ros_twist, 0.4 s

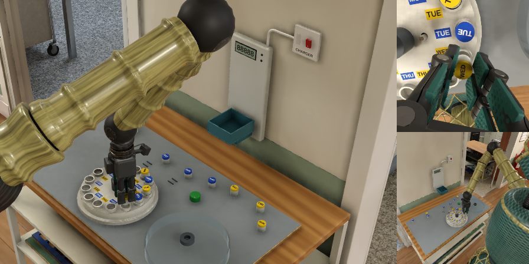R 526 -143 106, 0 0 -100, -54 -84 0, 21. Base. Camera -396 -1066 1243, 66 48 -58, 60 -80 2

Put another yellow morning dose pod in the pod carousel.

twist: {linear: {x: -0.001, y: 0.004, z: -0.040}, angular: {x: 0.00, y: 0.00, z: 0.00}}
gripper: {position: 0.016}
cmd_vel: {linear: {x: 0.000, y: 0.000}, angular: {z: 0.000}}
